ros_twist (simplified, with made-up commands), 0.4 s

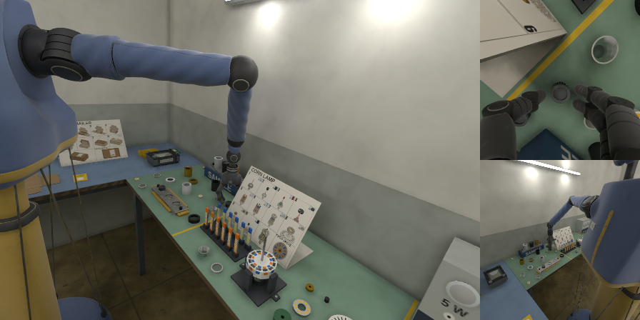R 333 -834 39, 0 0 -100, 21 98 0, 50, tips 0 -37 176, 15 36 178, -15 36 178. Base. Camera -833 -720 730, 93 -12 -36, -9 -99 10

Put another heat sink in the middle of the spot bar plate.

twist: {linear: {x: -0.002, y: 0.000, z: -0.022}, angular: {x: 0.00, y: 0.00, z: 0.00}}
gripper: {position: 0.050}
thumb: {thumb_x: 0.000, thumb_y: 0.000, thumb_z: 0.000}
index: {index_x: 0.000, index_y: 0.000, index_z: 0.000}
middle: {middle_x: 0.000, middle_y: 0.000, middle_z: 0.000}
cmd_vel: {linear: {x: 0.000, y: 0.000}, angular: {z: 0.000}}
